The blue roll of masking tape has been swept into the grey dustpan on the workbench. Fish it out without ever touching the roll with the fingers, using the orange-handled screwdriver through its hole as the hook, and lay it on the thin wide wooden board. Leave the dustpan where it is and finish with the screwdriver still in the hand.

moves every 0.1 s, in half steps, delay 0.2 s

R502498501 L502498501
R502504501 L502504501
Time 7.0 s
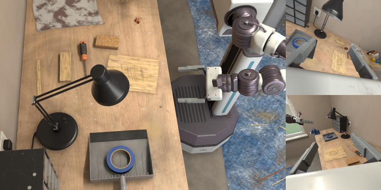C560 R526759548471507404405485527104e576792656 L549764418405529511503474596104e681741415

R502516501e500516500 L502516501e500516500
R504532501e500534500 L504532501e502534501
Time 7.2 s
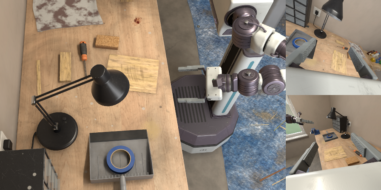C560 R526759548471507404405485527104e576792656 L549764418405529511503474596104e681741415

R504548501e502548501 L504546501e502548501
R502556501e507556498 L502556501e501554498
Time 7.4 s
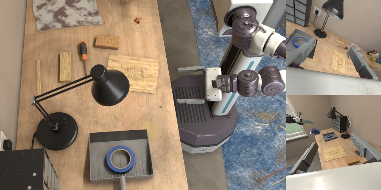C560 R526762548471507404405485527104e576793656 L549767418405529511503474596104e680742415

R502550501e504550499 L502550501e499548497
R502542501e500544500 L502542501e500542500
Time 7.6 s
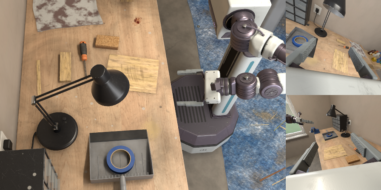C560 R526767548471507404405485527104e576798656 L549772418405529511503474596104e681746415

R502540501e499542502 L502540501e499542502
R504546501e500546500 L502546501e500546500
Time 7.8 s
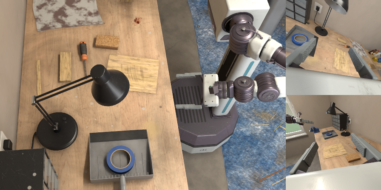C560 R526772548471507404405485527104e577803656 L549777418405529511503474596104e681752415

R502544501e500546500 L502544501e500548500
R502542501e500544500 L503542499e502546501
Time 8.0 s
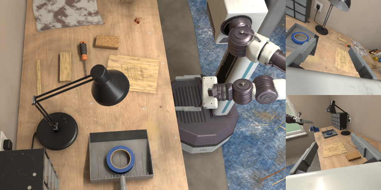C560 R526776548471507404405485527104e577808656 L549781418405529511503474596104e681756415

R502534501e496538501 L504534501e501540503
R504520501e493524502 L504520501e501524503
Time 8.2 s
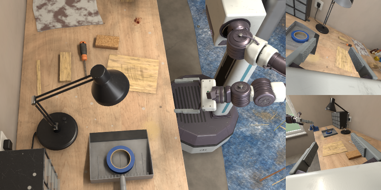C560 R526781548471507404405485527104e577812656 L549786418405529511503474596104e680760415

hold
hold
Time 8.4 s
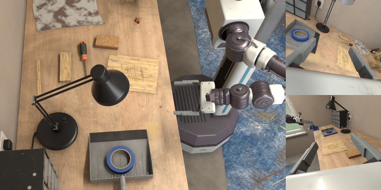C560 R526784548471507404405485527104e576816656 L549789418405529511503473596104e681765415

L502498501
hold
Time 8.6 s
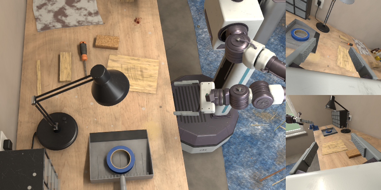C560 R526784548471507404405485527104e576817656 L549789418405529511503474596104e681766416

hold
L481510500501504498460
R501498503 L459522502501510496460
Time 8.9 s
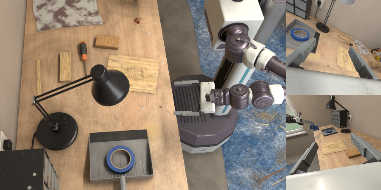C560 R526784548471507404405485527104e576817656 L549789418405529511503474596104e681766415

R501500504500502500500 L433536508503516492460
R498500506 L419542520501520490460
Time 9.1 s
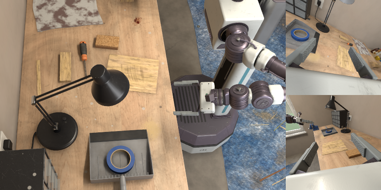C560 R526784548471507404405485527104e576817656 L548790418405529512504474596104e679766414

R501500509500504500500 L413544541498522489460
R500498511 L414544561496524488464
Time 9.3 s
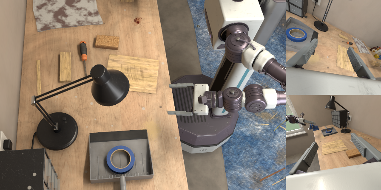C560 R526784549471507405405485528104e577817657 L540794419407532519510472596085e667767404

R503498514500504500500 L424542577494526487500
R503498516499504502500 L432538584492526487500
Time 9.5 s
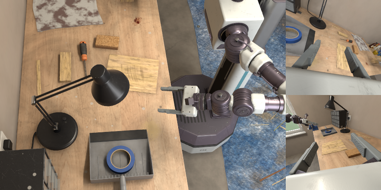C560 R525784549470507405405485529104e577817657 L533798421409535524514472595071e661767400

R502498518499506502500 L438538590490526486500
R502500518500506500500 L438538595488528485500
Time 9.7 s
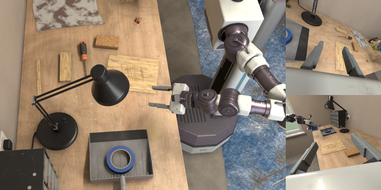C560 R525784551469507405406485530104e579817658 L525802428414540531522473594053e649769394

R500500519500506500500 L440538595485530484500
R500500519500506500500 L443536594482530485500
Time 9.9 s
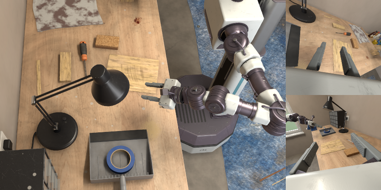C560 R526784552467507406406485532104e581817658 L518806437419545538529475592044e636774389

R499500521500506500500 L445534589479530486500e326556516
R502498524500506500500 L448532581478530486500e338534531
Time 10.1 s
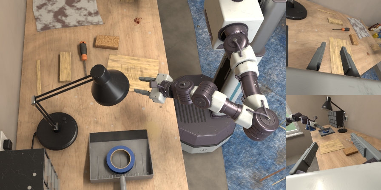C560 R525784554464507407407485534104e583817659 L511811449427552545539478589044e612785387

R502498524500508500500e531490513 L448530575475530487500
R502500524500508500500e539476521 L447530570474528489500
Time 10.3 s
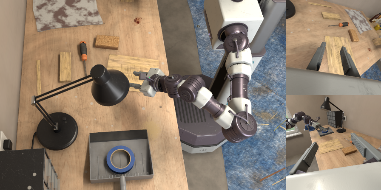C560 R525784556463507407408485536104e584817659 L506814455433557547545481587044e604788388

R502500524500508500500e550458526 L445528565472528490500
R502498524500508500500e554448528 L442524560471526492500e381470566
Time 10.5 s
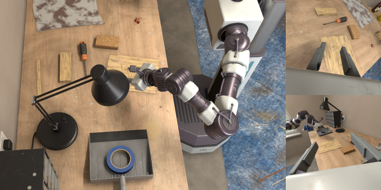C560 R525784558461507408409485538104e587817660 L501817463441564549554486583044e589789392

R501498522500508500500e551444525 L442522556471526492500e395448567
R501498522499506502500e548446521 L443522552470524494500e407436571
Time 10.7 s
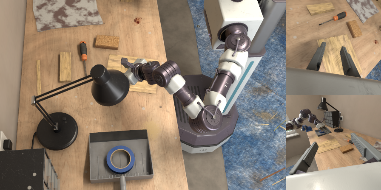C560 R525784560458507409410485541104e592813663 L495820469448570549561491579044e575790398

R501498522499506502500e543448516 L443520547470524496500e416434580
R501500522500506500500e541448515 L441518545469524497500e423432583
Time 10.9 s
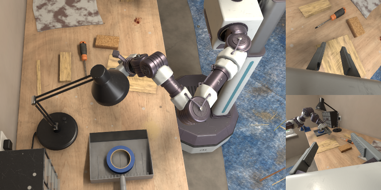C560 R524784563455507411411485543104e597808665 L489822475454576546568496573044e564785405

R501500520500508500500e540446512 L442516543468522499500e429432591
R502500518500506500500e535446510 L445516540468520499500e436440596
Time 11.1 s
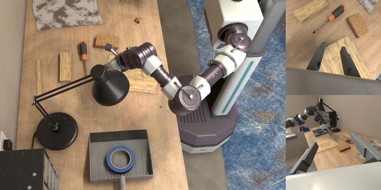C560 R524784566453507412412485546104e604801668 L482825481461583540576504565044e552775416

R503498516500506500500e530452506 L447514542468520499500e441444606
R501498515500506500500e524462504 L448512543468522501500e446448615
